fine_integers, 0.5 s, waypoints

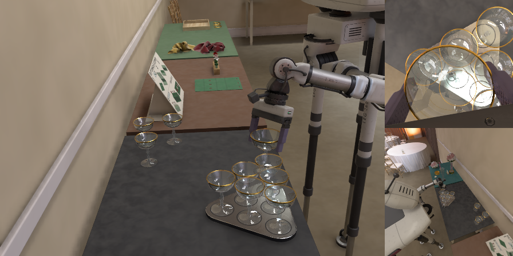R 639 295 280, 29 12 -95, 39 -92 0, 90. Base. Camera 1163 1199 826, -28 -86 -43, -94 34 -6
63859,29482,27977,-29784,-6134,-4813,9048,0,0,0

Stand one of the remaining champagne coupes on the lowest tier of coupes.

63784,30202,27219,-29759,-6131,-4838,8500,-4,25,1
